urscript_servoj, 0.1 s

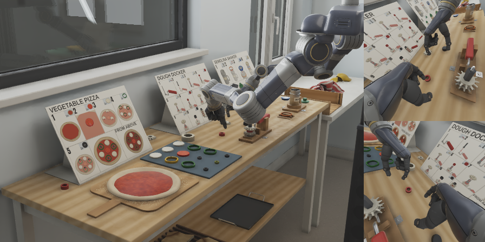R joints 45 53 -87 78 73 -48 1, 527 -81 79, -20 28 -94, 85 53 -2, 45, tips 15 6 125, 15 87 125, 6 44 74, -10 40 64, -22 39 59. L joints 41 49 -79 73 79 -57 -19, 514 73 76, -25 -24 -94, -71 71 1, 24, tips 15 -20 124, 15 -75 125, 6 -43 74, -10 -40 66, -22 -39 60. Torso joints 707. Base. Camera -451 1774 713, 55 -78 -31, -82 -57 0
servoj([0.7801, 0.9258, -1.5243, 1.3619, 1.2724, -0.8438, 0.0095]) # right
rq_move(136) # right
set_thumb([0.015, 0.006, 0.125]) # right
set_index([0.015, 0.087, 0.125]) # right
set_middle([0.006, 0.044, 0.074]) # right
set_ring([-0.010, 0.040, 0.064]) # right
set_little([-0.022, 0.039, 0.059]) # right
servoj([0.7180, 0.8615, -1.3828, 1.2791, 1.3713, -0.9990, -0.3247]) # left
rq_move(190) # left
set_thumb([0.015, -0.020, 0.124]) # left
set_index([0.015, -0.075, 0.125]) # left
set_middle([0.006, -0.043, 0.074]) # left
set_ring([-0.010, -0.040, 0.066]) # left
set_little([-0.022, -0.039, 0.060]) # left
set_torso([0.707])
set_base([0.000, 0.000, 0.0000])

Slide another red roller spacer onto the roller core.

servoj([0.7505, 0.9327, -1.4792, 1.2157, 1.3119, -0.7930, -0.0325]) # right
rq_move(138) # right
set_thumb([0.015, 0.007, 0.125]) # right
set_middle([0.006, 0.043, 0.073]) # right
set_ring([-0.010, 0.040, 0.066]) # right
set_little([-0.021, 0.039, 0.060]) # right
servoj([0.5779, 0.8678, -1.3409, 1.1434, 1.4128, -0.9608, -0.4095]) # left
set_thumb([0.015, -0.019, 0.124]) # left
set_little([-0.021, -0.039, 0.060]) # left
set_base([0.000, 0.000, -0.0001])
